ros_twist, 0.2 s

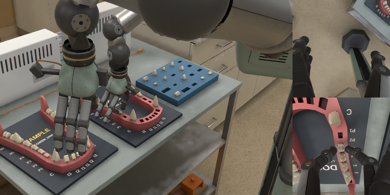R 475 -227 71, -2 -4 -100, 50 86 -4, 16, tips 0 -18 145, 23 99 133, 0 15 147, -23 96 135. L 425 318 402, 0 0 -100, 0 -100 0, 126, tips 0 76 145, 23 -74 147, 0 -74 147, -23 -74 147. Base. Camera 203 929 882, 13 -83 -54, -98 -18 5

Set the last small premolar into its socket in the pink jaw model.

right_twist: {linear: {x: -0.048, y: -0.063, z: 0.075}, angular: {x: 0.02, y: -0.04, z: -0.23}}
right_gripper: {position: 0.019}
right_thumb: {thumb_x: 0.000, thumb_y: 0.000, thumb_z: 0.000}
right_index: {index_x: 0.000, index_y: 0.012, index_z: -0.014}
right_middle: {middle_x: 0.000, middle_y: 0.000, middle_z: 0.000}
right_ring: {ring_x: 0.000, ring_y: 0.020, ring_z: -0.017}
left_twist: {linear: {x: 0.002, y: 0.002, z: -0.001}, angular: {x: 0.00, y: 0.00, z: 0.00}}
left_gripper: {position: 0.126}
left_thumb: {thumb_x: 0.000, thumb_y: 0.000, thumb_z: 0.000}
left_index: {index_x: 0.000, index_y: 0.000, index_z: 0.000}
left_middle: {middle_x: 0.000, middle_y: 0.000, middle_z: 0.000}
left_ring: {ring_x: 0.000, ring_y: 0.000, ring_z: 0.000}
cmd_vel: {linear: {x: 0.000, y: 0.000}, angular: {z: 0.00}}
